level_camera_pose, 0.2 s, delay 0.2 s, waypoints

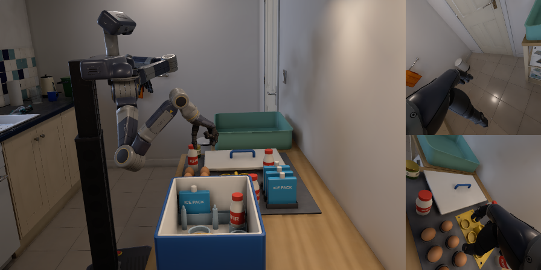R -13 431 1416, 0 100 -1, 84 1 55, 66, tips 15 6 124, 24 87 126, 6 87 125, -10 40 66, -22 39 59. L -391 339 2340, 0 100 0, -59 0 -81, 96, tips 15 12 123, 21 -106 124, 4 -106 125, -13 -107 122, -28 -104 102. Base. Camera 612, -1 27 96, 100 4 0
R497608604500600499584501555066t500500500i500500500m500500500r500500500l500500500 L402585835500600500441500419096t500500500i500500500m500500500r500500500l500500500 B500500500

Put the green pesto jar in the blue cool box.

R495609633500600499569500572066r500500499l501500499 B501500500
